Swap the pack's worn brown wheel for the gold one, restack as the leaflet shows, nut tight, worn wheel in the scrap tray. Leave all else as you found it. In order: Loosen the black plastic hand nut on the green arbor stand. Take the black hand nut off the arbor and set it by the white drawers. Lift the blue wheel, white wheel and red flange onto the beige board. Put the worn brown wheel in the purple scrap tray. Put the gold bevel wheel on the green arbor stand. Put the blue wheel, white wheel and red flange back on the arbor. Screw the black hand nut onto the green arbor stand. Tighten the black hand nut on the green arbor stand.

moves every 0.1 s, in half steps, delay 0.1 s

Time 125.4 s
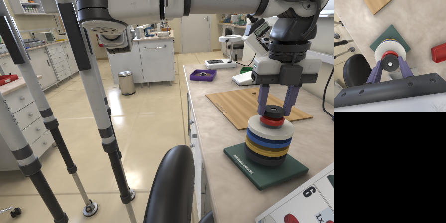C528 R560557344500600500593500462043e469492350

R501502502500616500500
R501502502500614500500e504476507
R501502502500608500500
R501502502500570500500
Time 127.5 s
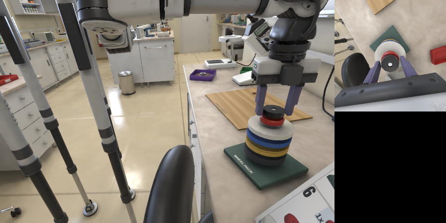C528 R560557344500600500600500506054e469495349

R500500500500388500500
R500500500498388501500e499510498
R500502500500388500500
R500500500500388500500e499510498
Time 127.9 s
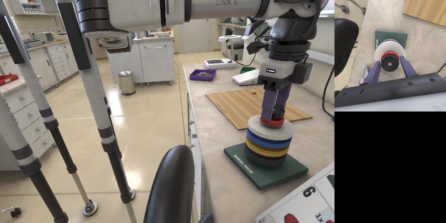C528 R560557344500600500566500575054e469498349

R499500498500388500500
R500500500500388500500e499510498
R500500500500396500500
R500500500500432500500
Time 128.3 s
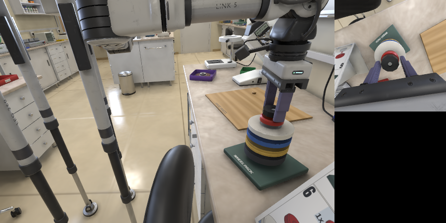C528 R560557344500600501494499600054e469500348

hold
R500500500500496500500
hold
hold
R500500500500500500460
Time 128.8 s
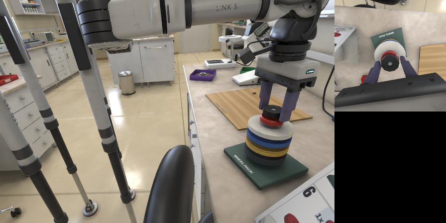C528 R560557344500600500474500597054e469501348

R500500500500500500460
R500500500500500500460
R500500500500500500460
R500500500500500500490
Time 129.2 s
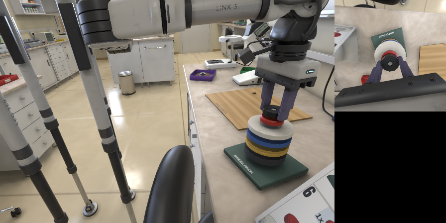C528 R560557344500600500474500596043e469501348

R500500500500500500490
R500502500500524500490
R500502500500564500500e498490501
R500502500500594500500
R500502500500606500500e500484503
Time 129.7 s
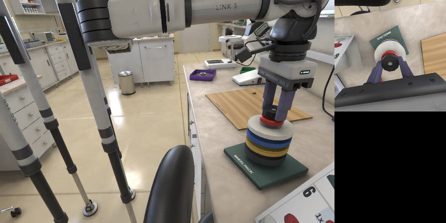C528 R560557344500600500511500599043e469500348

R500502500500608500500
R500502500500608500500e500486503
R501502502500608500500
R501502502500608500500e503486503
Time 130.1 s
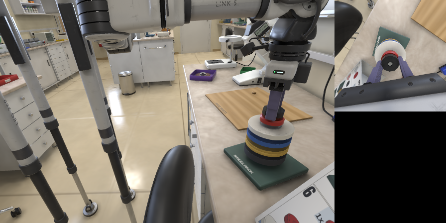C528 R560557344500600500576500565043e469497349

R501502502500608500500
R501502502500608500500e501482504
R501502502500608500500
R501502502500608500500e502480506
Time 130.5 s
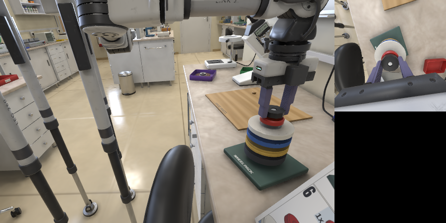C528 R560557344500600500600500495043e469494350

R501502502500598500500
R501502502500580500500
R501502502500562500500e503488503
R503502503500550500500
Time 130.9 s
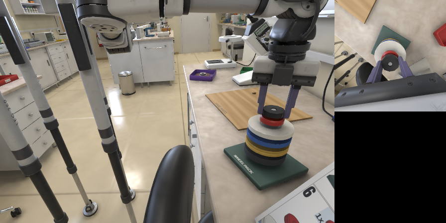C528 R559557344500600500581500441043e469491350

R503502503500536500500
R501502502500520500500
hold
hold
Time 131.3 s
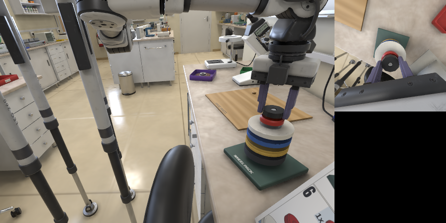C528 R560557344500600500572500431043e470490351

R500502500502506499536
hold
hold
hold
hold
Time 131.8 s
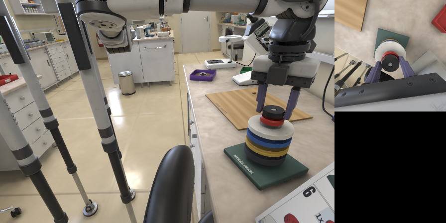C528 R560557344500600500571500430063e469491350

hold
R500496500
R500478500
R500456500
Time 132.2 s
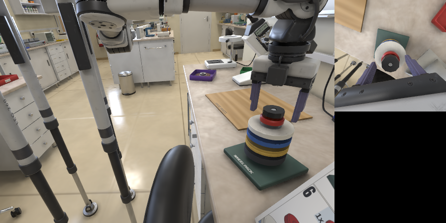C528 R560557344500600500570500429079e469490351

R497440503
R491438508
R473444521e474482501
R458452534e458486497
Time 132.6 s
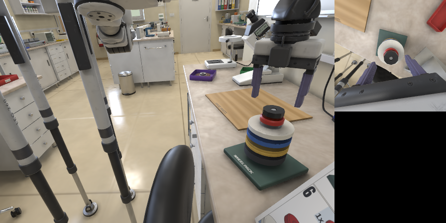C528 R558545345501600500570500429079e467485352

R443466547
R438480554
R443490550e448500495
R455494540e461518492
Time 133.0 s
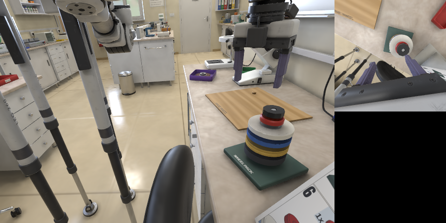C528 R547539354501600500570499429079e455483351

R473498521e481520493
R491500508501500502500
hold
R500500500
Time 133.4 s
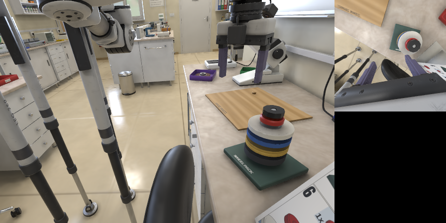C528 R542538358500600500570500429079e452485350

hold
hold
hold
hold
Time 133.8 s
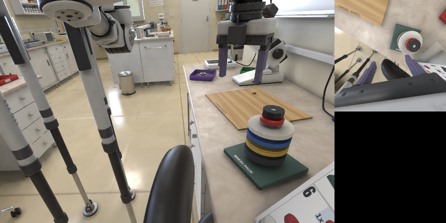C528 R542538358500600500570500429079e452485350

hold
hold
hold
hold
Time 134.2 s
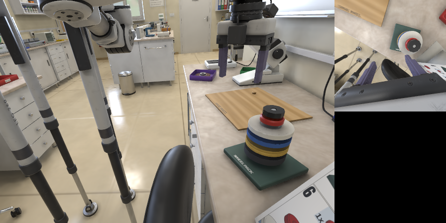C528 R542538358500600500570500429079e452485350

done
